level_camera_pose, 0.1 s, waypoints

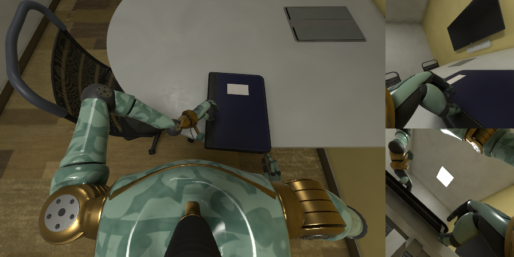R 279 564 93, -9 24 97, -3 -97 24, 19, tips 12 18 104, 13 62 105, 5 37 62. L 88 531 271, 63 77 12, -33 41 -85, 21, tips 9 -20 105, 18 -53 106, 4 -53 105. Camera 577, 0 93 36, 100 0 0
R570641273491524597497403524019t500500500i500500500m500500500 L522633318563577512467541415021t500500500i500500500m500500500

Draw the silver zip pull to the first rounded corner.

R569642270491523597498403523022t500498500i500501500m500500499 L521627318563577513467541415024t499502500
